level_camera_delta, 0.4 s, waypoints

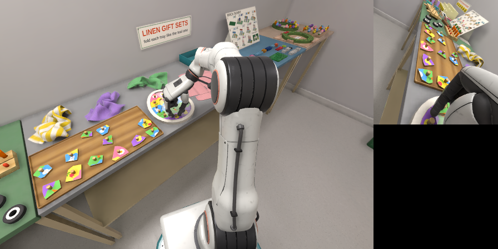R -56 541 572, -5 100 -2, -95 -6 -32, 6, tips 21 46 176, 22 85 178, 9 63 92, -14 60 82, -31 58 74. Base. Camera 583, 0 74 68, 100 0 0

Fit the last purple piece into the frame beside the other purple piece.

R492474493500502500500t500501500i500502500m499499510r500497510l501498508 B500500500
